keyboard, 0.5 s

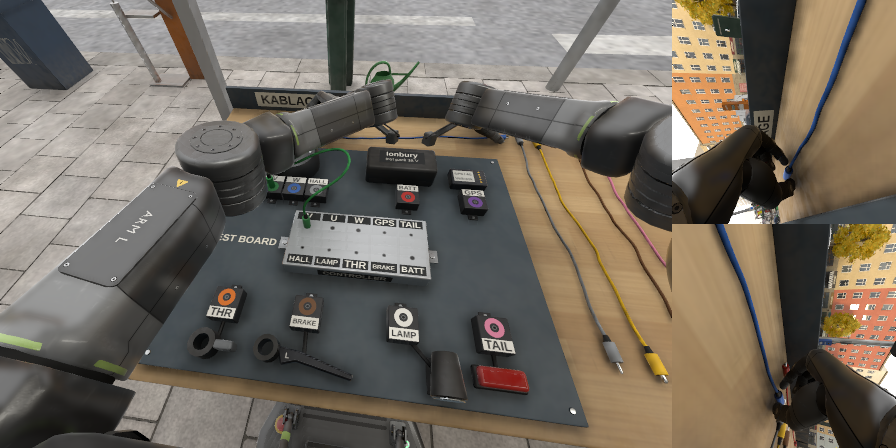R 387 408 546, 75 66 -5, 10 -4 99, 10, tips 12 30 125, 15 65 126, 6 43 74, -10 40 66, -21 39 60. L -69 408 567, -75 67 0, 3 4 -100, 10, tips 12 -30 124, 15 -65 125, 7 -43 74, -10 -40 66, -22 -39 59. Base. Camera 419, -2 82 57, 100 2 0

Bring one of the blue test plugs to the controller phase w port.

R> x10 thumb 0 7 0 index 1 -8 0 L> x10 thumb 0 -4 0 index 1 5 0
